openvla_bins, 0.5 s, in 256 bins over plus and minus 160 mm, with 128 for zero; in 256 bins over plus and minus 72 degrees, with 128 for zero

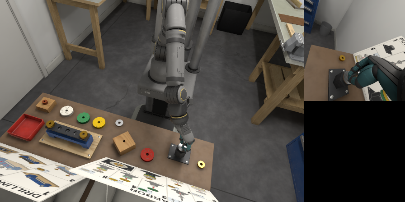R 123 168 729, -9 63 77, 46 71 -53, 3, tips 13 32 103, 19 43 104, 4 52 106. Base. Camera 740, 9 -64 -77

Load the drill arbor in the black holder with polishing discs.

128 128 128 128 128 128 59 128 123 129 128 139 129 129 130 128 128 128 128
